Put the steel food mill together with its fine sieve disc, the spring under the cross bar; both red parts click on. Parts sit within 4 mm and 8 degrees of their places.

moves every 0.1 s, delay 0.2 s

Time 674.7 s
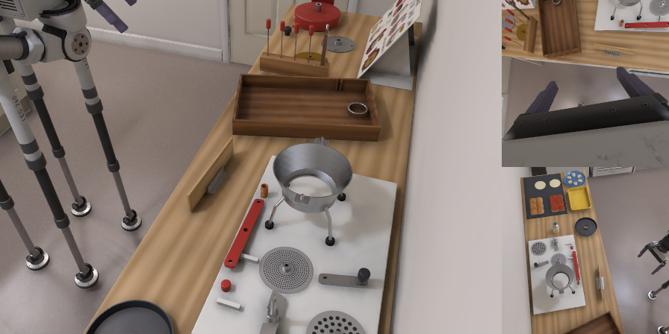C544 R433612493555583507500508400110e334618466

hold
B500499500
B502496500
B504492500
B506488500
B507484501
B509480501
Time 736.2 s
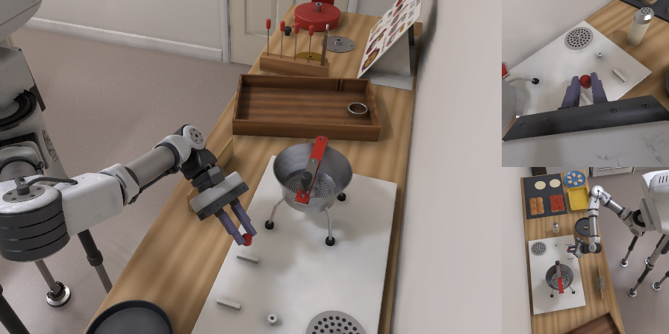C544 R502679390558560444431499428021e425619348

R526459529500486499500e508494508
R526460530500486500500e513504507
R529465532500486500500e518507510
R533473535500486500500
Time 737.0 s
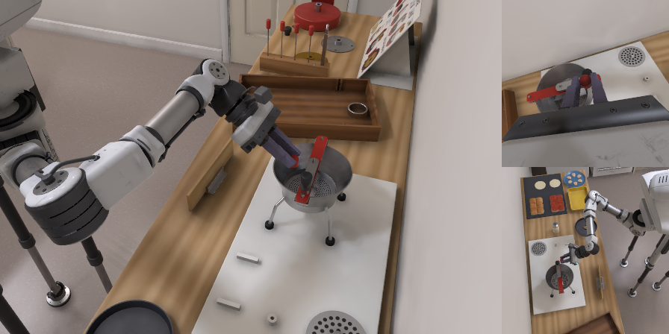C544 R526651416574560469462499408021e437619356

R517522517500493499500
R507520507
R502512502
R500505500
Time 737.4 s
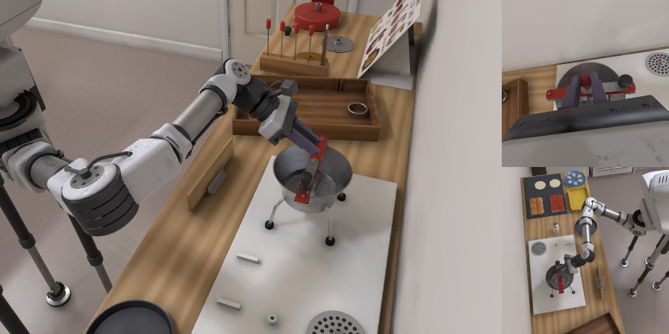C544 R538657428578559480477499403021e445625362

hold
hold
hold
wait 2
R500500500501500501500
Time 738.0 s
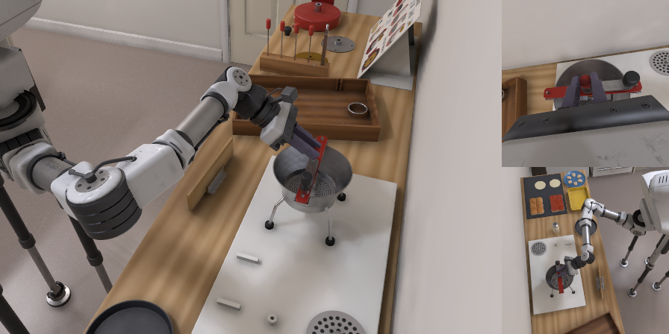C544 R538660428578559481477499403021e446625362

R500501501
R500503501501500501500
R500504501
R500505500
R500505500
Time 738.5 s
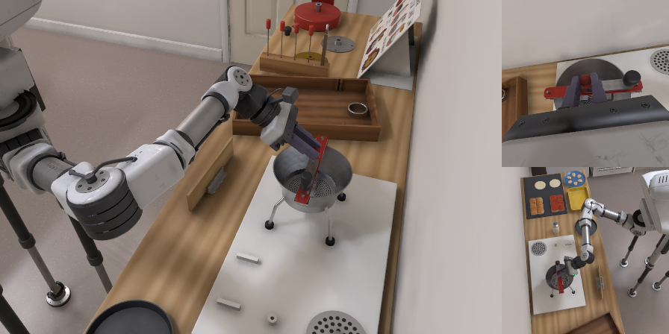C544 R538660428578560481477500403021e446626362

R500504500
R500504500
R500505500
R501506500
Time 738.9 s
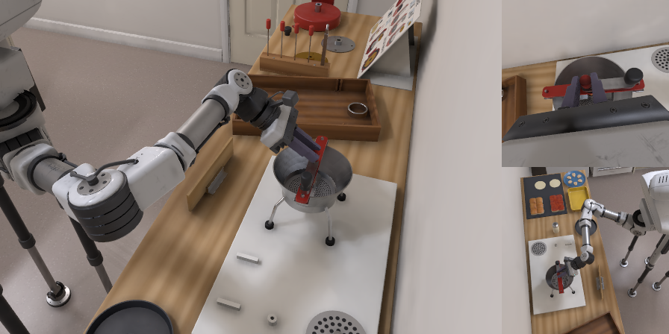C544 R538662428578560481477500403021e446627362

R501504500
hold
hold
R501505500
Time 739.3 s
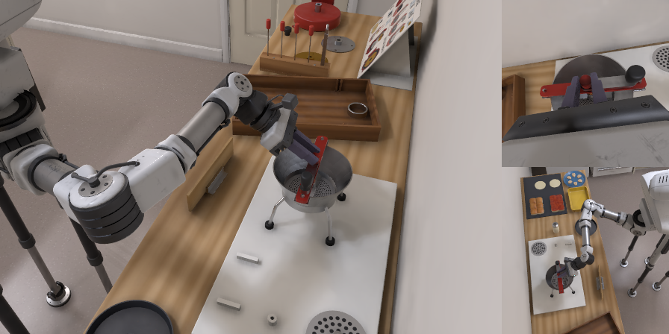C544 R538664428577560481477500403021e446628362

R501509500
R501513499
R501517499
R502517499
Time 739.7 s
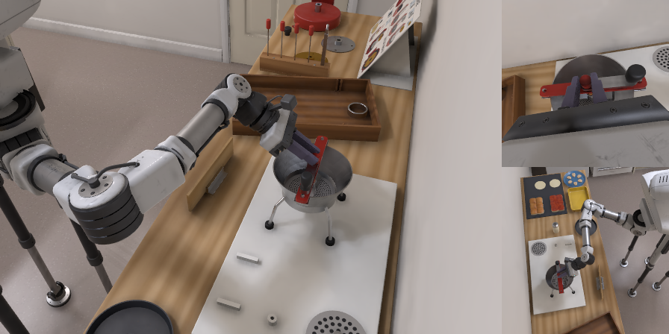C544 R538664428579559481477500403021e446628362

R502517499
hold
hold
R502510499
R501504500
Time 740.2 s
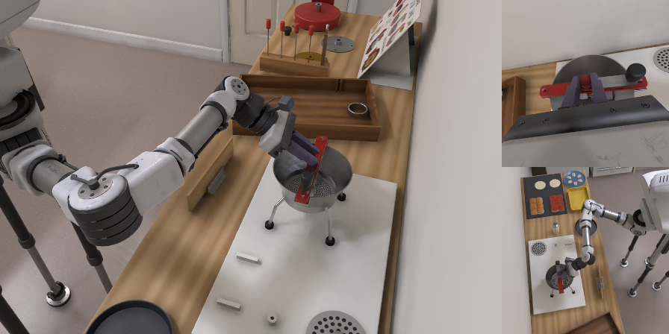C544 R538664428580557481477500403021e446629361

R501500500
R501497500
hold
hold
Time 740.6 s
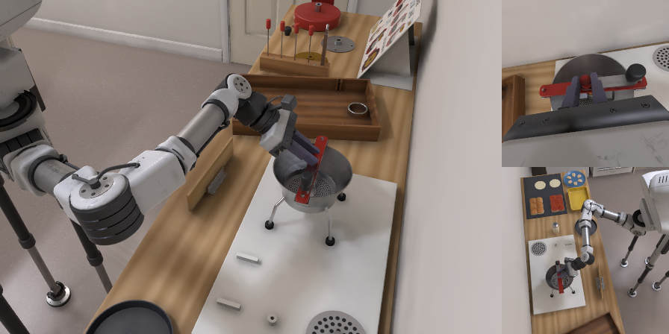C544 R538664428577561481477500403021e446628362

hold
hold
hold
R500499500
R501500500500500499518
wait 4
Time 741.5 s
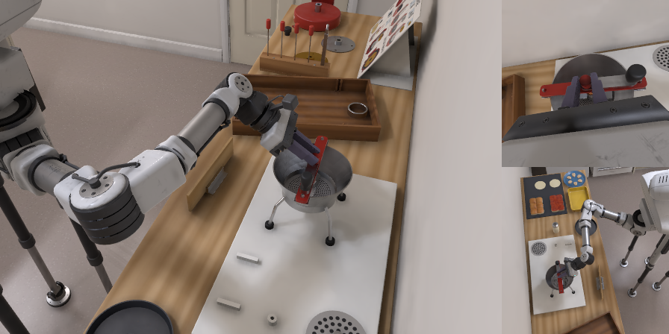C544 R538664428577561482477500403021e446628362

R500501500
hold
hold
hold
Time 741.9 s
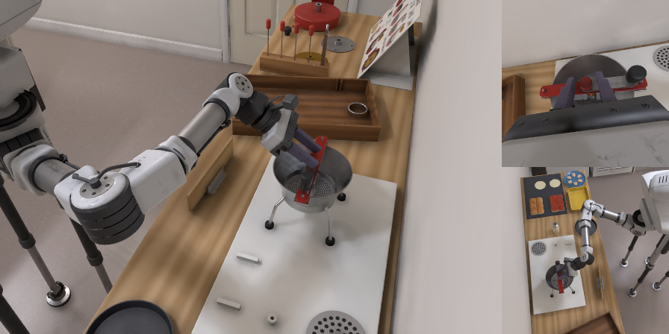C544 R538664428577560482477500403039e446628362

R492491501
R484481503500500500540
R476471505500500500540
R472464507500500500540
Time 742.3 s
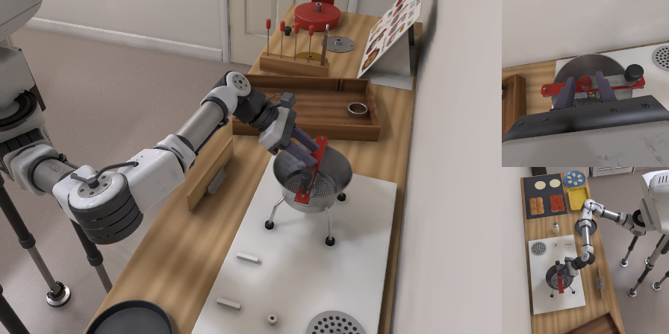C544 R535660429578560482477500403039e445626361

R470461507500500500540
R471463507500500501540e496491500
R477470505500500501527e499499499
R484480504
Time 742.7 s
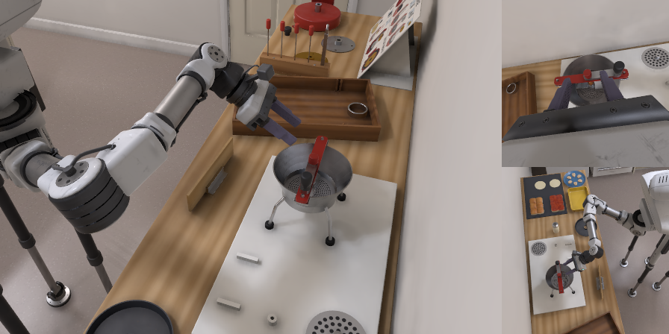C544 R524647432578560482477500403060e442620361

R492489502
hold
hold
hold
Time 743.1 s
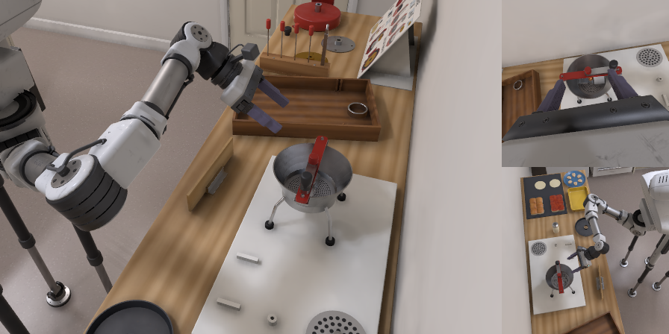C544 R518639433577561482477500403079e441618361

hold
hold
hold
hold
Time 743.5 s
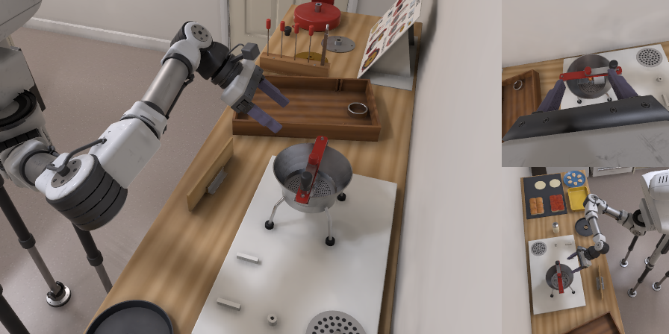C544 R518639433577561482477500403079e441618361

hold
hold
hold
hold
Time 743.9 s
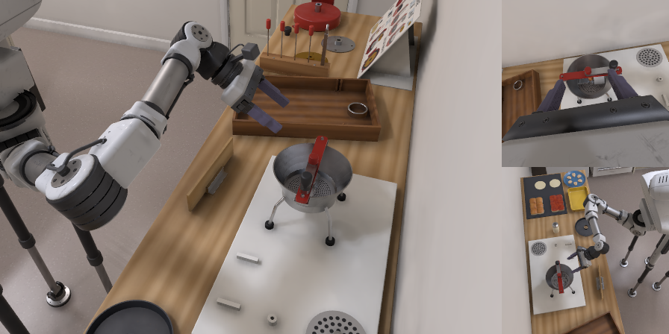C544 R518639433577561482477500403079e441618361

done
